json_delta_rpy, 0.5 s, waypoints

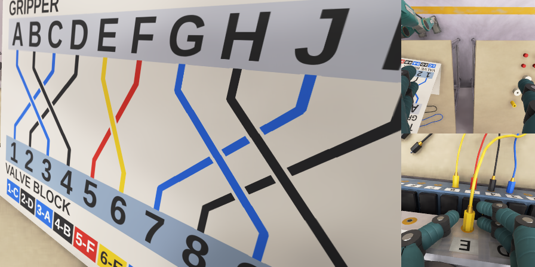R 464 -491 175, 0 -9 -100, 12 99 -9, 22, tips 0 -20 146, 12 19 146, -12 19 147. L 266 449 370, -1 1 -100, 30 95 1, 126, tips 0 75 145, 12 -74 147, -12 -74 147. Base. Head 0 36. Camera 196 0 203, 81 0 -58, 0 -100 0

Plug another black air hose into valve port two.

{"right": {"position": {"x": -37.2, "y": 15.1, "z": 35.2}, "rotation": {"roll": 0.4, "pitch": 0.0, "yaw": -2.6}, "thumb": {"thumb_x": 0.0, "thumb_y": 0.2, "thumb_z": 0.0}, "index": {"index_x": 0.0, "index_y": 0.1, "index_z": -0.2}, "middle": {"middle_x": 0.0, "middle_y": -0.1, "middle_z": 0.1}}, "left": {"position": {"x": 0.1, "y": 0.1, "z": -0.2}}}
